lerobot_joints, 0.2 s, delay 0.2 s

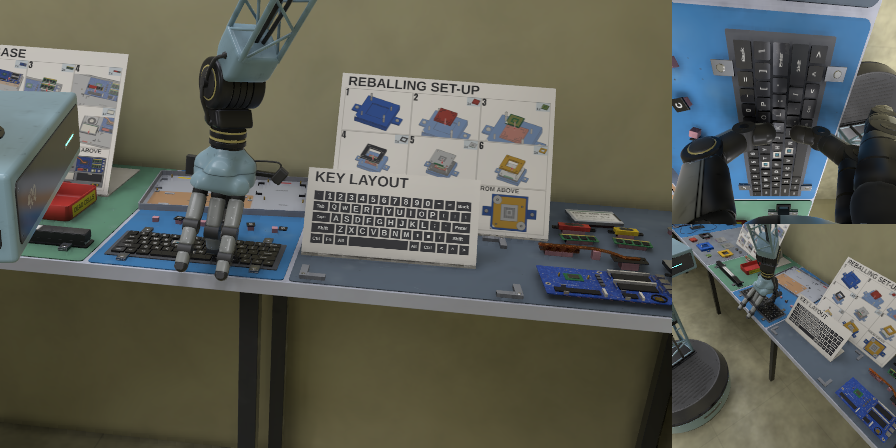R joints -15 61 48 120 106 -40 39, 356 435 14, -7 -1 -100, -25 -97 3, 16, tips 0 -22 157, 30 115 165, 0 17 160, -30 126 156. Torso joints 538. Camera 330 -729 501, 18 92 -35, 98 -17 6
{"j1.pos": -14.9, "j2.pos": 61.1, "j3.pos": 47.7, "j4.pos": 120.3, "j5.pos": 106.2, "j6.pos": -39.9, "j7.pos": 39.5, "grip.pos": 11, "thumb_x.pos": 0.0, "thumb_y.pos": -22.1, "thumb_z.pos": 157.4, "index_x.pos": 30.3, "index_y.pos": 114.8, "index_z.pos": 165.4, "middle_x.pos": 0.0, "middle_y.pos": 17.4, "middle_z.pos": 160.2, "ring_x.pos": -30.3, "ring_y.pos": 126.2, "ring_z.pos": 155.6, "t1.pos": 538.3}

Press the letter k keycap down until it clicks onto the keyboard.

{"j1.pos": -17.9, "j2.pos": 59.4, "j3.pos": 45.2, "j4.pos": 122.1, "j5.pos": 102.7, "j6.pos": -40.5, "j7.pos": 45.1, "grip.pos": 10, "thumb_x.pos": 0.0, "thumb_y.pos": -21.4, "thumb_z.pos": 157.2, "index_x.pos": 30.3, "index_y.pos": 121.5, "index_z.pos": 160.1, "middle_x.pos": 0.0, "middle_y.pos": 18.6, "middle_z.pos": 160.1, "ring_x.pos": -30.3, "ring_y.pos": 125.8, "ring_z.pos": 156.2, "t1.pos": 538.2}
